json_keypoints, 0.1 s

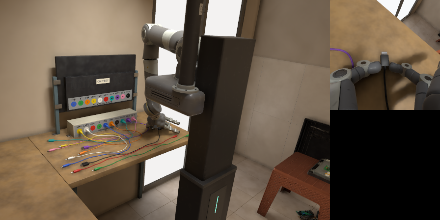R 508 -259 10, 37 -57 -73, -74 -66 14, 16, tips 0 -20 157, 30 125 157, 0 19 160, -30 125 157. Base. Camera -623 775 675, 69 -65 -33, -66 -74 8
{"arm": {"points": [463.1, -190.1, 97.2, 521.3, -246.7, 7.0, 494.8, -270.5, 12.1], "thumb": [0.0, -20.4, 157.4], "index": [30.3, 124.7, 157.0], "middle": [0.0, 18.9, 160.0], "ring": [-30.3, 124.8, 156.9]}, "base": [0.0, 0.0, 0.000]}

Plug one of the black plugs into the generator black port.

{"arm": {"points": [461.6, -191.4, 98.2, 517.9, -249.5, 8.0, 493.7, -271.2, 12.9], "thumb": [0.0, -16.4, 157.4], "index": [30.3, 124.5, 157.0], "middle": [0.0, 19.3, 160.0], "ring": [-30.3, 124.6, 156.4]}, "base": [-0.1, 0.0, 0.000]}
